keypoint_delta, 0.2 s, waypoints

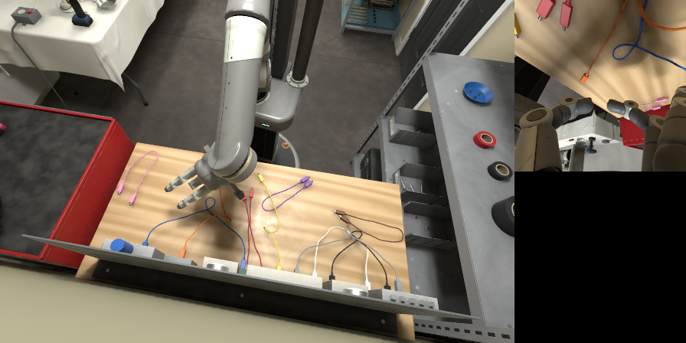R -125 715 358, -32 89 32, -76 -4 -65, 21, tips 0 -23 158, 30 124 158, 0 21 160, -30 125 157. Base. Camera 1666, 3 89 46, 100 -3 0

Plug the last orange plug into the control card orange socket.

R493518510526500505523501527t500500500i500501500m500500500 B500500500
